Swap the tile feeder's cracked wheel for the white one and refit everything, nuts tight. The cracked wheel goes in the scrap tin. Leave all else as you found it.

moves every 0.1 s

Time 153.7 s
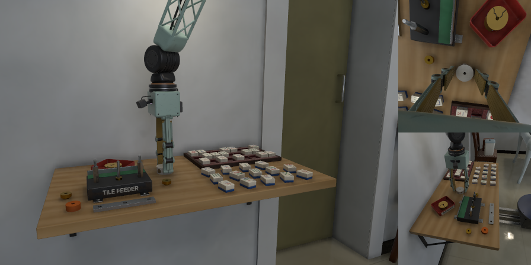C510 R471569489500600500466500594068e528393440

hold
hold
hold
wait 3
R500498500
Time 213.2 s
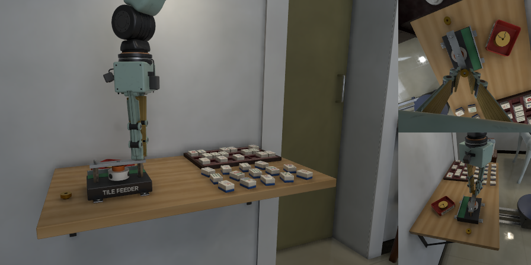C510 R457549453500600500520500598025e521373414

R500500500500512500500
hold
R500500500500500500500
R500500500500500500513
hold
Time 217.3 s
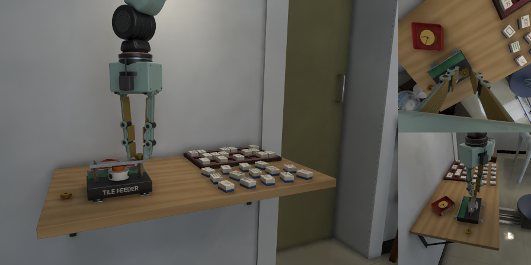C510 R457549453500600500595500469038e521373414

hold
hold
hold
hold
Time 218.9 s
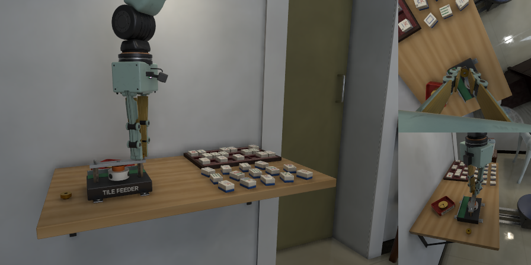C510 R457549453500600500466500406025e521373414

R500500500500540500500
R500500500500540500500
R500500500500540500500
R500500500500539500500
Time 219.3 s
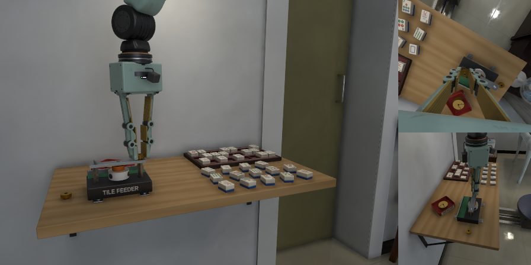C510 R457549453500600500419500442025e521373414

R500500500500540500500
R500500500500541500500
R500500500500541500500
R500500500500540500500
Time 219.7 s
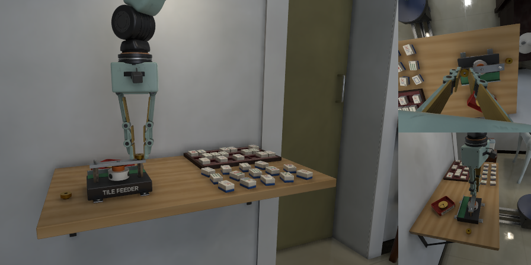C510 R457549453500600500400500500025e521373414

R500500500500540500500
R500500500500540500500
R500500500500540500500
R500500500500540500500
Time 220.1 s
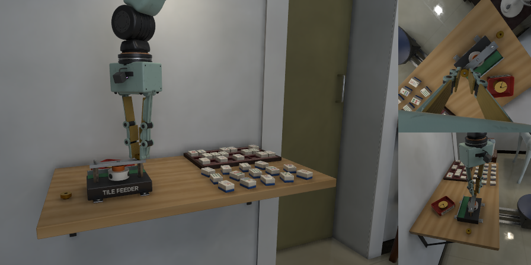C510 R457549453500600500418500557025e521373414

R500500500500540500500
R500500500500540500500
R500500500500540500500
R500500500500540500500
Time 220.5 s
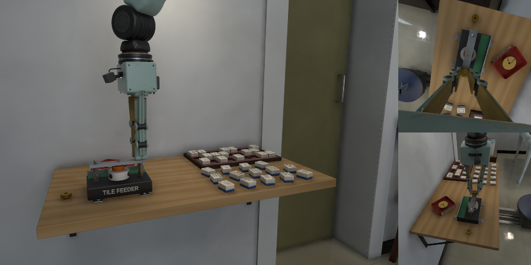C510 R457549453500600500466500594025e521373414

R500500500500538500500
R500500500500530500500
R500500500500521500500
R500500500500512500500
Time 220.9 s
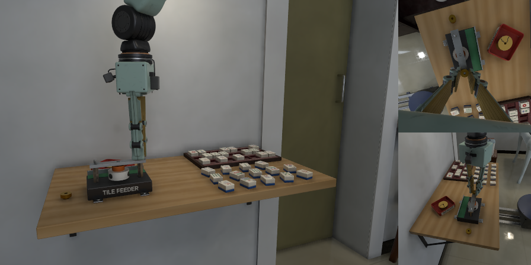C510 R457549453500600500504500600025e521373414

hold
R500500500500502500500
hold
R500500500500502500513
hold
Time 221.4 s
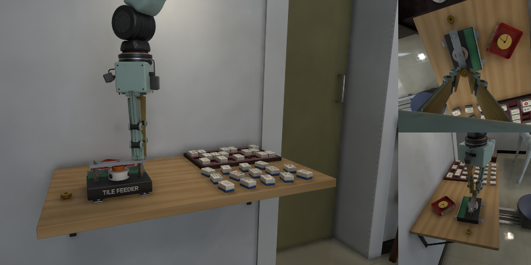C510 R457549453500600500506500600030e521373414

hold
hold
hold
hold
R500498500
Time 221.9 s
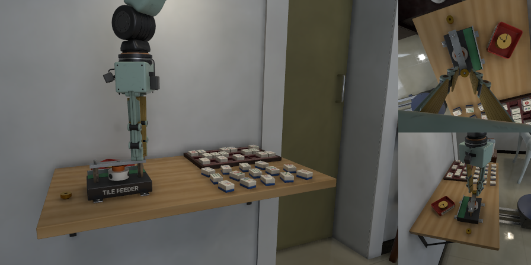C510 R457549453500600500507500600038e521373414

R500495500
R500491500
R500489500500498500500
R498486499500488500500
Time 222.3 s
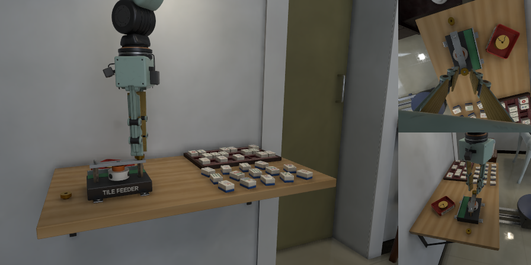C510 R457545453500600500504500600038e522371414

R494484498500477500500
R487486495500469500500
R480491491500464499500
R473496489500463499500
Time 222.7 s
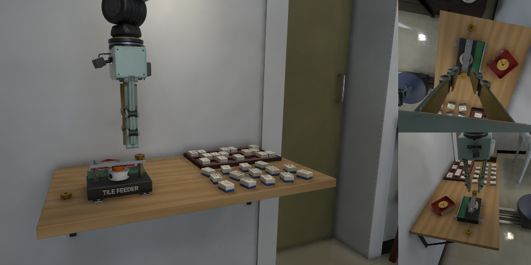C510 R450540450500600500457500590038e522369411

R470499489500463500500
R470500488500463501500
R470501487500464501500
R470500488500464501500
